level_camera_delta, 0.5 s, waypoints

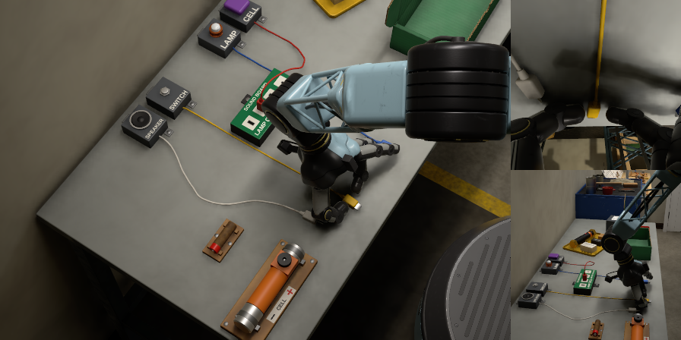R 144 1446 726, 40 90 -19, 54 -6 84, 27, tips 0 -27 158, 30 124 158, 0 24 160, -30 125 157. Camera 1456, -2 88 48, 100 3 0

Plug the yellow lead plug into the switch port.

R500503500499499500485t500507500i500501499m500491500r500500500
